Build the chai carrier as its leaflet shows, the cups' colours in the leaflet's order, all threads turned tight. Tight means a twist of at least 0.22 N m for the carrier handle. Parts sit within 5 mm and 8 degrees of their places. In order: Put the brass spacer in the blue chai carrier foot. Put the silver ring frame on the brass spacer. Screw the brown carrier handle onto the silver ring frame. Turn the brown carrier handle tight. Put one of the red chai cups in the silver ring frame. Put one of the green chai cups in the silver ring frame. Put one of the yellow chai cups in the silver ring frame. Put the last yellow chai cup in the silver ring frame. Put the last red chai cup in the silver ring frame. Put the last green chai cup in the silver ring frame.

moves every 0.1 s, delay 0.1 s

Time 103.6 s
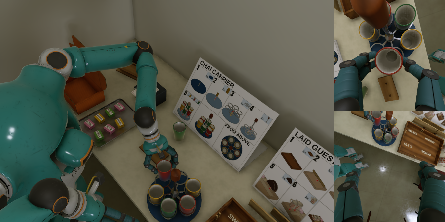C549 R470695331537591521585477453126t500425646i512574647m488574647e399635263 L502754399528593476408518464049t500533645i512467646m488469647e480694489

L498504499
hold
hold
hold
L501503500501500501500
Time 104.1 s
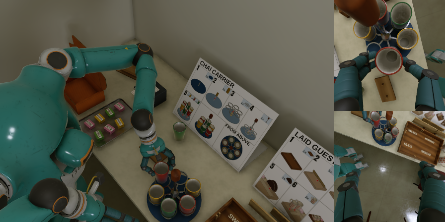C549 R470695331537591521585477453126t500425646i512574647m488574647e399635263 L500756399527593476408517464049t500533645i512467646m488469647e480695488

L503508500
L504515499502500501500
L503521498502500501500
L502523499
L501521500
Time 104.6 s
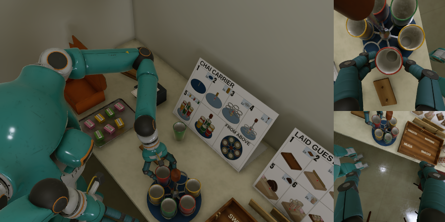C549 R470696331537591521585477453126t500425646i512574647m488574647e399635263 L501763398525594478408517464049t500533645i512467646m488469647e480698486

L500516500
L499510500
L500504500
hold
hold
Lt500491499i500507500m500506499
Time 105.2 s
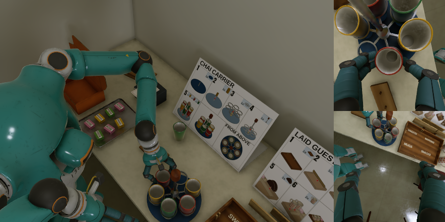C549 R469696331537591521585477453126t500425646i512574647m488574647e399635263 L501769398526594478408517464048t500533645i512467646m488469646e479702485

Lt500497500i500502500m500502500
Lt500501500i500499500m500499500
L500501500t500502500i500498500m500498500
L500497501t500504500i500497500m500497500
L500492502501501500500t500505500i500496500m500496500
L501490505502504499500t500512500i500488500m500488500
L502492508504507498500t500513500i500487500m500486500
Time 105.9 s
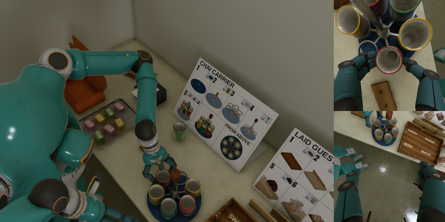C549 R470696331537591521585477453126t500425646i512574647m488574647e399635263 L501768398525594479408517465055t500537645i512464647m488465647e480701485

L506496515507511496500i500490500
L511498521509513495500
L519500526509508496500
L527500528507501498500
L533499530503491499500
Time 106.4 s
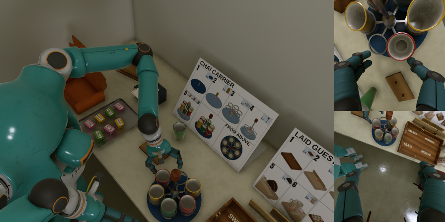C549 R470695331537591521585477453126t500425646i512574647m488574647e399635263 L507766408529595486405527484081t500549645i512452647m488452647e479695489

L537499532499482500500
L534498536495475501500
L528497539492471501500e488494519
L519495540490470501500
L510493540489471502500
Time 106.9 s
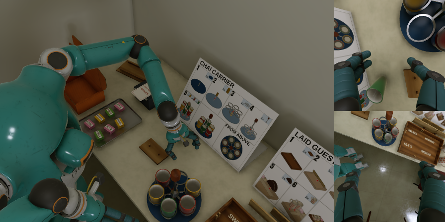C549 R470696331537591521585477453126t500425646i512574647m488574647e399635263 L526764429531595493419523445081t500549645i512451647m488452647e473690500

L500491540487472504500
L492489539486472505500
L485490536486474505500
L482494533486476506500
L482498527487480506500
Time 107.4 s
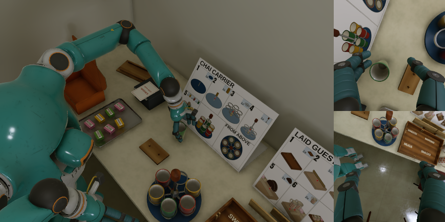C549 R470695331537591521585477453126t500425646i512574647m488574647e399635263 L524760448529595486454501411081t500549645i512451647m488452647e461685513

L485502519490484505500
L491506512494490503500
L496507506497495502500
L499504502
hold
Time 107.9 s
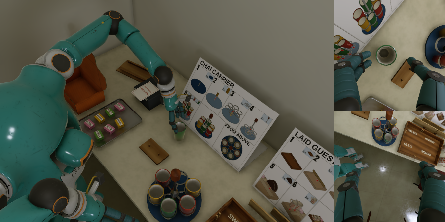C549 R470696331537591521585477453126t500425646i512574647m488574647e399635263 L517761458526594478479483404081t500550645i512451647m488452647e450681520

hold
L502511500t500490500i500508500m500508500
L504520500t500487500i500512500m500512500
L505522499t500488500i500512500m500512500
L504518500t500489500i500512500m500512500
